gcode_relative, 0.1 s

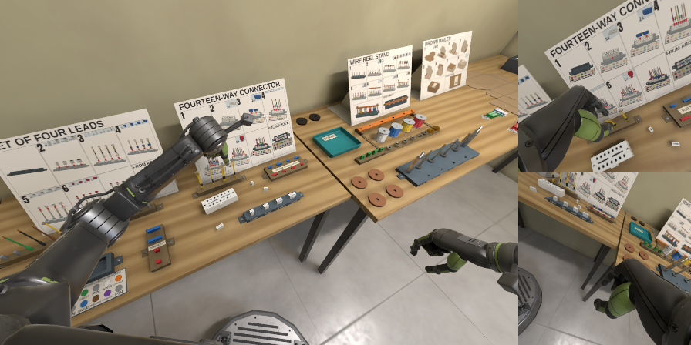R 327 -397 872, -9 18 -98, 88 47 1, 17, tips 15 24 124, 15 69 126, 6 43 74, -10 40 66, -21 39 60. L 561 168 952, 11 -17 -98, -82 -57 1, 6, tips 15 -32 124, 15 -62 125, 6 -43 74, -10 -40 66, -22 -39 59. Base. Head 6 49. Camera 100 6 1427, 66 7 -75, 10 -99 0

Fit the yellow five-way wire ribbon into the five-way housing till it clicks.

T1 G91 G1 X3.2 Y7.7 Z-0.1 A0.8 B0.4 C-3.7 S16.8
T2 G91 G1 X1.0 Y3.8 Z-4.8 A-0.2 B-0.4 C0.1 S6.5
